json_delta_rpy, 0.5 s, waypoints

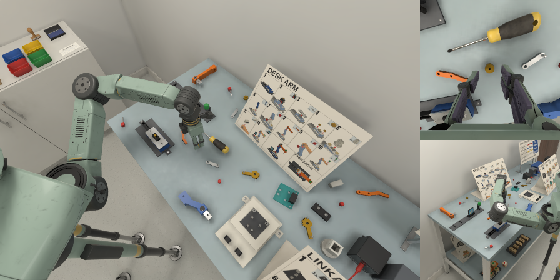R 561 -266 64, 0 0 -100, -72 -69 0, 45. Base. Camera 177 -476 795, 47 18 -86, 27 -96 -5

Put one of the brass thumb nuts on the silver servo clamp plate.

{"arm": {"position": {"x": 0.6, "y": 0.3, "z": -40.4}, "rotation": {"roll": -0.4, "pitch": 0.0, "yaw": -0.1}}, "base": {"forward": 0.1, "left": 0.0, "turn_left": 0.0}}
